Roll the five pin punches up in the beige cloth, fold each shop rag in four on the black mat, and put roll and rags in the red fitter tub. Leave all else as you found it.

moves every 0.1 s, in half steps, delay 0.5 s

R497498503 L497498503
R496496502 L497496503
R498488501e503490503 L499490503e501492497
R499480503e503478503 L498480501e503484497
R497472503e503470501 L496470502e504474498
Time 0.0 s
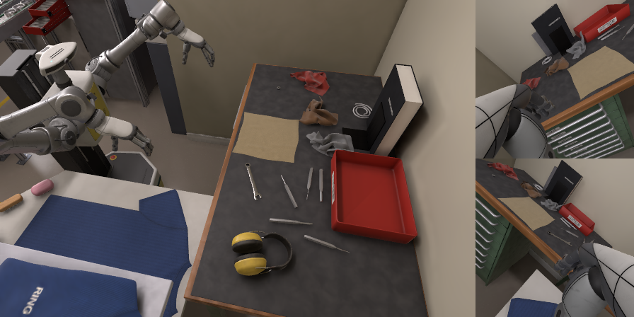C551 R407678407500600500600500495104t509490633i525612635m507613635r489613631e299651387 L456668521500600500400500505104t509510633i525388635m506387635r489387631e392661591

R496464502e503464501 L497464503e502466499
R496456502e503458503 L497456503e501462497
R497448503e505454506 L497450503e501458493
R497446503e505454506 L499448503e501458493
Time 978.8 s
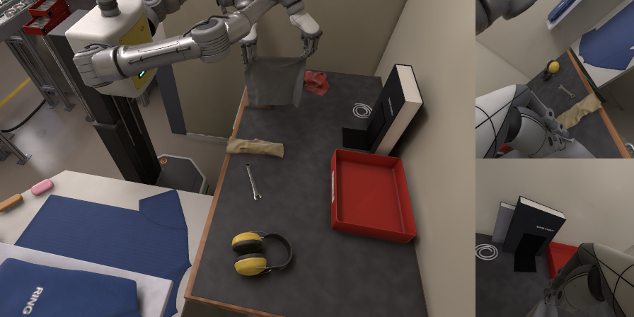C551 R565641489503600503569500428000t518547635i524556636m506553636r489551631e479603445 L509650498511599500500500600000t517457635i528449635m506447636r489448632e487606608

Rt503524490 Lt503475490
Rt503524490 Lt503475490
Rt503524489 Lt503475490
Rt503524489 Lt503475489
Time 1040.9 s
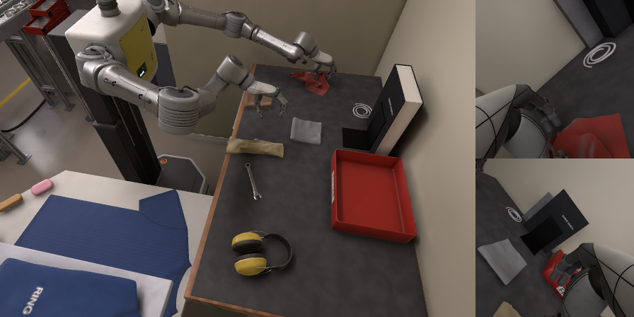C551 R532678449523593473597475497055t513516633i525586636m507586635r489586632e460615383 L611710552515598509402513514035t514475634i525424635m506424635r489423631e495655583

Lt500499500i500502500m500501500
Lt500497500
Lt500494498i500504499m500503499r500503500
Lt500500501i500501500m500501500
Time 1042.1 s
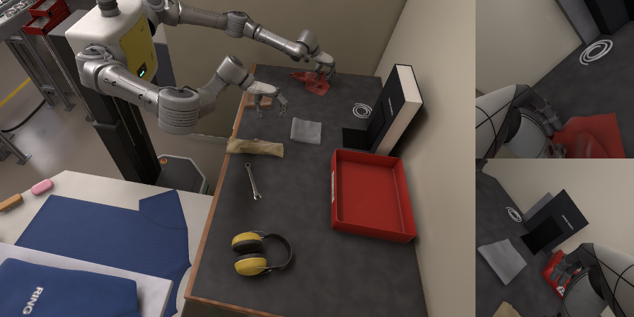C551 R532678448523593473597475497055t513516633i525586636m507586635r489586632e460615383 L610711552509599509401507514016t516463633i525432635m506430635r489431631e497654580

L495500498t500501500i500501500m500502500r500501500
Lt500498500i500501500m500501500r500502500
L496498500t500495499i500502500m500501500r500502500
L500498500t500501501i500500501m500501501r500503500
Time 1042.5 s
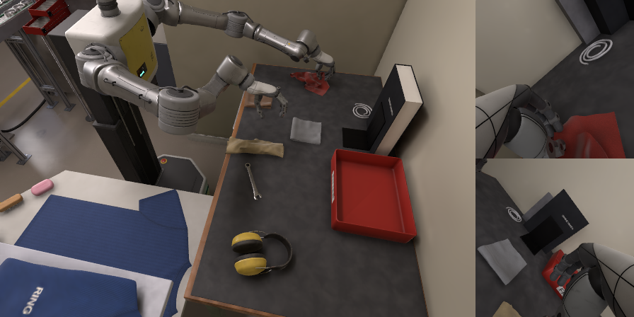C551 R532678449523593473597475497055t513516633i525586636m507586635r489586632e460615383 L610711552509599509401507514013t516463634i525434635m506433635r489433631e497654580

L504496498t500499501i500503501m500504501r500505500
Li500503501r500505500
Lt500498501i500505500m500506500r500505500
L496498500t501496500i500506499m500506499r500505500
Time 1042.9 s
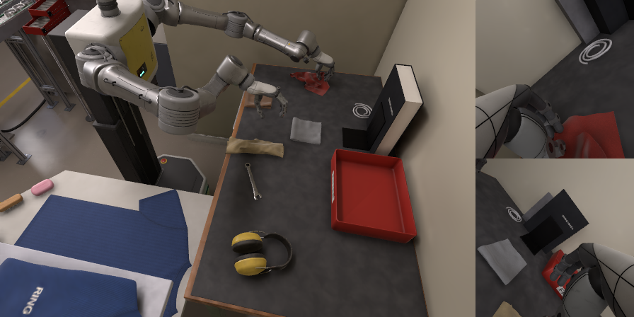C551 R532678448523593473597475497055t513516633i525586636m507586635r489586632e460615383 L610712552509599509401507514008t517460633i525436635m506434635r489436631e497654580

Lt501496500i500506499m500506499r500505500
Lt501495500i500505500m500506500r500505500
Lt501495500i500504500m500505500r500504500
Lt501494500i500505499m500505500
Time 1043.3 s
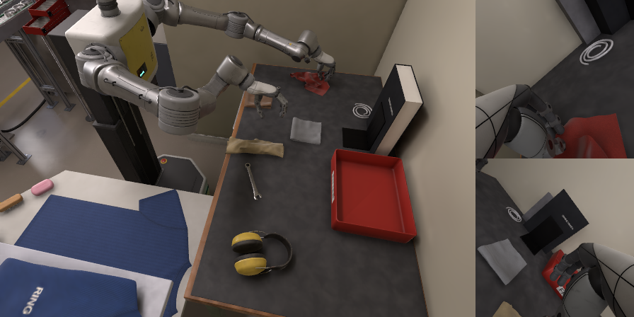C551 R532678448523593473597475497055t513516633i525586636m507586635r489586632e460615383 L611711552509599509401507514004t517459634i525439636m506438636r489442631e497654578

Lt501493498i499505499m500502499
Lt502484494i498509497m500505497
Lt503475490i496514495m499508496
Lt503475489i496515493
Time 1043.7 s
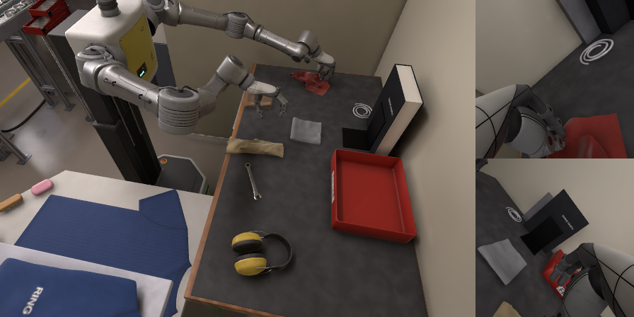C551 R532678449523593473597475497055t513516633i525586636m507586635r489586632e460615383 L611712552509599509401507514000t517456635i525444636m506445636r489448631e497654578

Lt503476490i496515494
Lt503477490
Lt502477490
Lt502478490
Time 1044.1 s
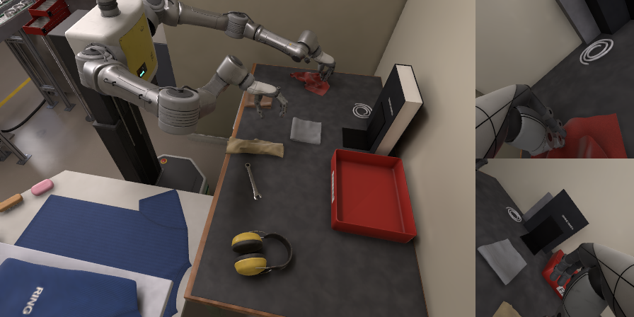C551 R532678448523593473597475497055t513516633i525586636m507586635r489586632e460615383 L611712552509599509401507514000t518453635i526445636m506448635r489449631e497654578

Lt502478490
L494494501t502478490
L493492499t502478490
L491488500t502478490
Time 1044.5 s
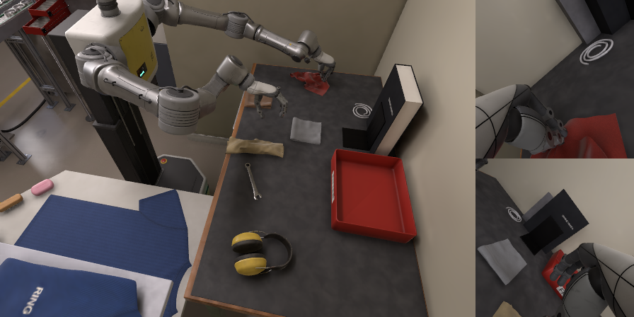C551 R532678448523593473597475497055t513516633i525586636m507586635r489586632e460615383 L611712552509599509401507514000t518451634i528445636m505450634r489449631e497654578

L489484501t502478490
L487480501t502478490
L488478503t502478490
L487478501t502478490
L489478501t502478490e504484505
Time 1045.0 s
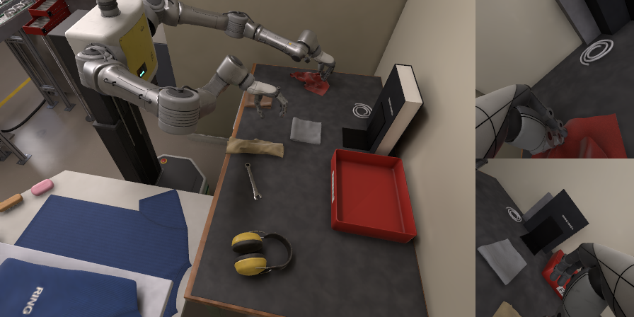C551 R532678448523593473597475497055t513516633i525586636m507586635r489586632e460615383 L611710552509599509401508514000t518451634i528445636m505450634r489449631e497653579

L489480501t502478490e505486502
L489482501t499503500i497501499m501495501r500496500
L491488500i497500499
L494490501m501496501
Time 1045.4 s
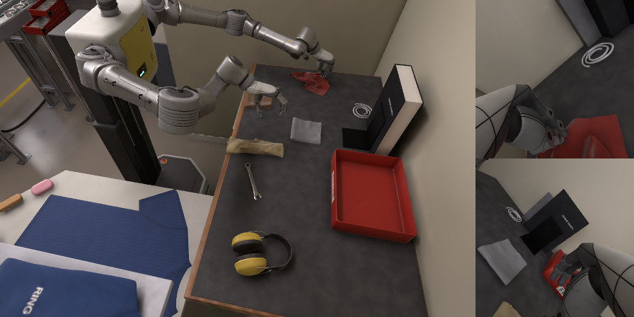C551 R532678449523593473597475497055t513516633i525586636m507586635r489586632e460615383 L609707552509599509401508514000t518451634i528445636m505450634r489449631e496652583

hold
L496496500t501493498i500501499m500501500
Lt501496499i500499500m500501500
hold
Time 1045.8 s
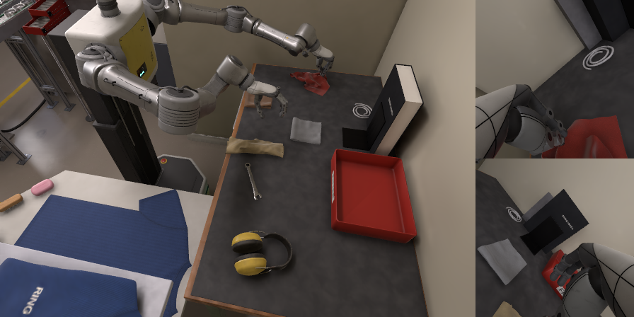C551 R532678449523593473597475497055t513516633i525586636m507586635r489586632e460615383 L608703552509599509401508514000t517456635i525446635m506446635r489445631e496650587

Lt501497499i500498500m500499500
hold
Li501498500
Lm500501500
hold
Lm500501500
Lt500498499
Li501497500
hold
Lt501496499i500498500
hold
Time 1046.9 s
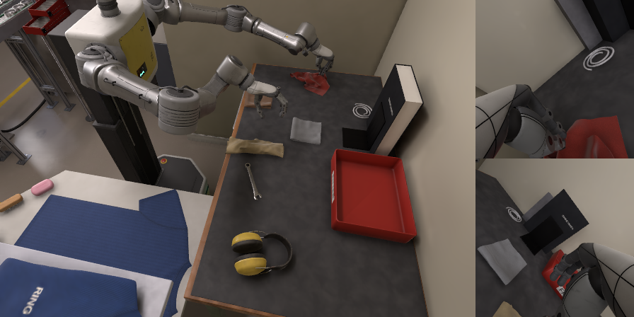C551 R532678449523593473597475497055t513516633i525586636m507586635r489586632e460615383 L608703553509599509401507514000t517457635i525447635m506446635r489445631e496650587

hold
Li501498500
Li501498500
Lt501497499i501497500
Lt500498499
hold
Lt501497499
Li501498500
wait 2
Li500497500
Li500497500
Li500497500
Li501497500
Li501497500
Li501497500
Li501497500
Li501497500
Li501497500
Li501495501
Lt500500499i501494501m500497500r500497500
L497498497500502500500t498510500i503486502m500488501r500488501
L497498497500506500500t497520500i502478501m500483500r500483501
L497500497502510499500t497520500i501476500m500480501r500481500
L497500497501514497500m500487499r500488499
L498502496501516497500i498492498m500492499r500493499
L498502496501516497500t500501500i499498499m500497499
L498500496501516497500m500499500
